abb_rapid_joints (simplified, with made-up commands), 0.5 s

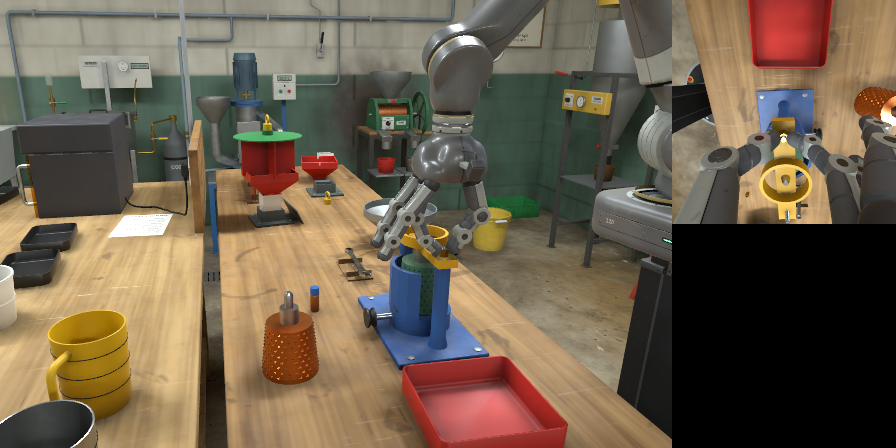R joints 32 18 32 115 -28 59 5, 525 -33 200, 0 0 -100, 97 -24 0, 7, tips 0 -17 175, 30 104 172, 0 14 178, -30 103 173. Torso joints 813. Camera 982 648 486, -35 -89 -30, -93 37 0
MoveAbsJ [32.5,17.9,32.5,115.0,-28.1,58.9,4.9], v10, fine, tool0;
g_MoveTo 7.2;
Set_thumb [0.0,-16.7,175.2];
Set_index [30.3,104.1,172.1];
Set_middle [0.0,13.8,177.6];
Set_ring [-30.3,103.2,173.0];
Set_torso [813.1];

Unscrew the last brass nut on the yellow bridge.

MoveAbsJ [42.2,20.1,44.2,115.2,-33.9,60.0,-49.9], v100, fine, tool0;
g_MoveTo 0.0;
Set_thumb [0.0,-7.1,171.4];
Set_index [30.3,94.1,175.8];
Set_middle [0.0,-3.1,170.6];
Set_ring [-30.3,99.1,174.4];
Set_torso [812.3];
